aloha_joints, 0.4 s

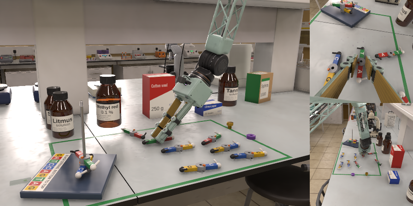R joints 54 50 116 -71 -35 21, 659 -550 934, 66 1 -75, 1 -100 0, 29. Torso joints 218. Base. Camera 1090 321 1296, -41 -88 -24, -91 42 1
[0.937, 0.866, 2.022, -1.242, -0.603, 0.370, 0.16, 0.218, 0.000, 0.000, 0.000]

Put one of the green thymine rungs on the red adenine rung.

[0.856, 0.760, 2.027, -1.218, -0.514, 0.519, 0.00, 0.219, 0.000, 0.000, 0.000]
